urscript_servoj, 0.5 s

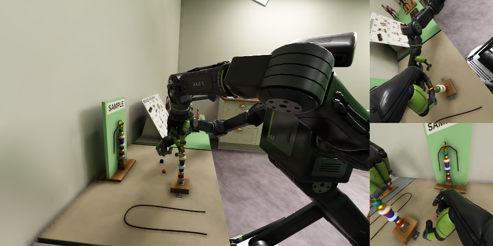R joints 42 44 -43 109 67 -49 56, 509 -69 76, -8 77 -64, 99 10 0, 25, tips 16 19 107, 16 75 108, 6 44 74, -10 40 66, -22 39 60. L joints 119 21 -111 85 130 -66 -35, 468 29 170, 0 28 -96, -1 96 28, 0, tips 18 -37 106, 19 -53 107, 6 -43 70, -10 -41 62, -21 -40 56. Torso joints 297. Base. Camera 494 584 408, -6 -96 -26, -100 4 6
servoj([0.7357, 0.7607, -0.7425, 1.8944, 1.1725, -0.8509, 0.9858]) # right
rq_move(189) # right
set_thumb([0.016, 0.019, 0.107]) # right
set_index([0.016, 0.075, 0.108]) # right
set_middle([0.006, 0.044, 0.074]) # right
set_ring([-0.010, 0.040, 0.066]) # right
set_little([-0.022, 0.039, 0.060]) # right
servoj([2.0741, 0.3582, -1.9437, 1.4848, 2.2628, -1.1448, -0.6110]) # left
rq_move(255) # left
set_thumb([0.018, -0.037, 0.106]) # left
set_index([0.019, -0.053, 0.107]) # left
set_middle([0.006, -0.043, 0.070]) # left
set_ring([-0.010, -0.041, 0.062]) # left
set_little([-0.021, -0.040, 0.056]) # left
set_torso([0.297])
set_base([0.000, 0.000, 0.0000])

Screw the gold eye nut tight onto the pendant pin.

servoj([1.9446, 0.2645, -1.7919, 1.2960, 2.3035, -1.4838, -1.3727]) # left
rq_move(254) # left
set_thumb([0.020, -0.055, 0.095]) # left
set_index([0.023, -0.037, 0.096]) # left
set_middle([0.006, -0.043, 0.064]) # left
set_ring([-0.010, -0.042, 0.057]) # left
set_little([-0.021, -0.040, 0.053]) # left
set_base([0.000, 0.000, 0.0003])
